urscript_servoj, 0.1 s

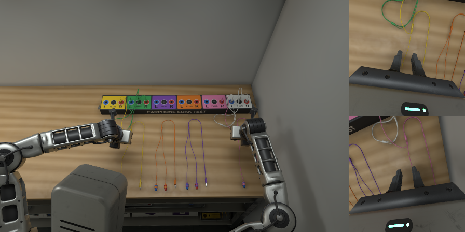R joints 126 63 -122 77 -79 75 12, 532 -455 79, 33 -1 -94, -4 -100 0, 27. L joints 123 16 -114 92 -76 69 66, 501 30 79, 33 -3 -94, -8 -100 0, 26. Torso joints 241. Base. Camera 15 -197 977, 57 2 -82, 4 -100 1
servoj([2.1925, 1.1046, -2.1364, 1.3385, -1.3839, 1.3037, 0.2153]) # right
rq_move(193) # right
servoj([2.1488, 0.2762, -1.9864, 1.5971, -1.3271, 1.1992, 1.1505]) # left
rq_move(195) # left
set_torso([0.241])
set_base([0.000, 0.000, 0.0000])

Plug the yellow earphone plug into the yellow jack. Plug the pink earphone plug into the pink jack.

servoj([2.1908, 1.1019, -2.1529, 1.2183, -1.3202, 1.5408, 0.0548]) # right
servoj([2.1058, 0.1743, -1.9215, 1.5071, -1.1258, 1.3487, 1.1777]) # left
